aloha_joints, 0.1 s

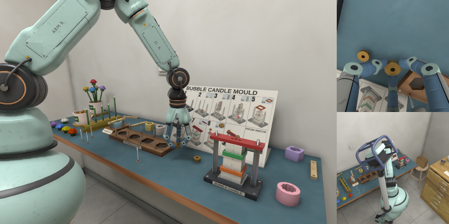R joints 64 32 112 14 32 -136, 183 -416 872, 0 0 -100, 49 87 0, 24, tips 0 -19 146, 16 10 147, -18 11 146. Torso joints 271. Base. Camera -466 -466 1174, 96 13 -26, 13 -99 -2
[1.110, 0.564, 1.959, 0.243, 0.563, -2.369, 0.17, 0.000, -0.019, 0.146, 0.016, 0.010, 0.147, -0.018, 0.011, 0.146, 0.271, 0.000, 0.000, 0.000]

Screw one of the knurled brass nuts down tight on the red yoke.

[1.184, 0.527, 1.879, 0.199, 0.690, -2.504, 0.06, 0.000, -0.006, 0.141, 0.000, -0.001, 0.137, -0.003, 0.003, 0.138, 0.271, 0.000, 0.000, 0.000]
